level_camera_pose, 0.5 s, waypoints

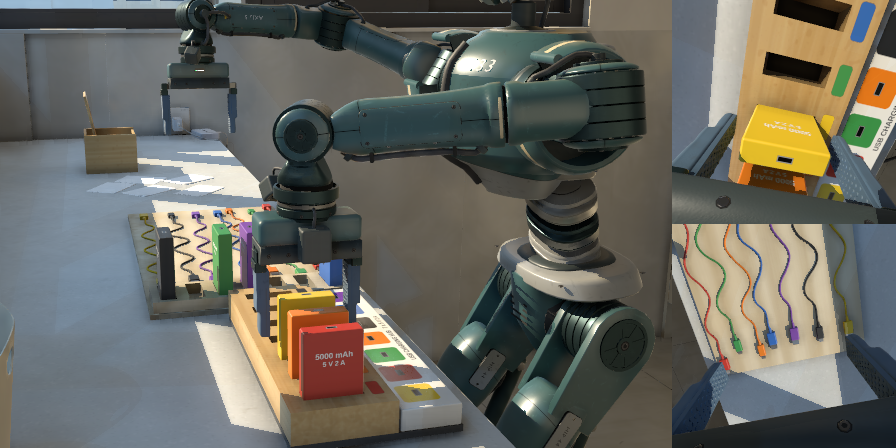R -256 244 1688, 2 99 -11, -96 -1 -27, 110. L -30 345 924, 0 100 0, 96 0 27, 86. Base. Camera 431, 0 25 97, 100 -1 0
R436561672502599489404499473110 L493586481500600500596500527086 B500500500

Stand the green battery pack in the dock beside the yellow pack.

L492577482501600500597499526086
